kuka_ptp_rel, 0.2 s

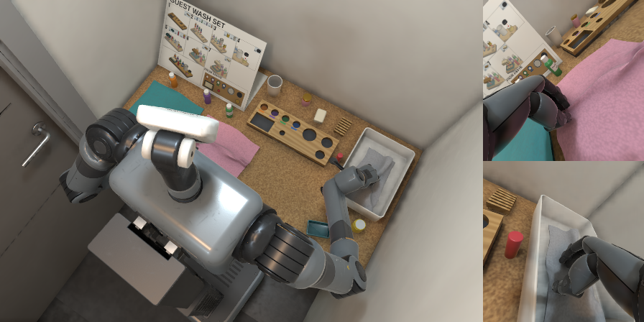R joints 13 38 -49 78 -3 -50 83, 552 -290 30, -1 0 -100, 91 -42 0, 40, tips 17 19 124, 26 75 125, 6 75 125, -15 75 121. L joints -31 26 -21 104 -7 -32 30, 349 279 18, 0 0 -100, -100 2 0, 8, tips 17 -35 123, 25 -58 124, 6 -61 124, -13 -55 121. Torso joints 854. Base. Camera -70 -226 1408, 29 22 -93, 60 -80 0

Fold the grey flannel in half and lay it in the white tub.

R: PTP_REL {A1 0.02, A2 -0.55, A3 -0.13, A4 -1.06, A5 -0.51, A6 0.62, A7 0.30}
R: GRIP(39.5)
L: GRIP(10.0)
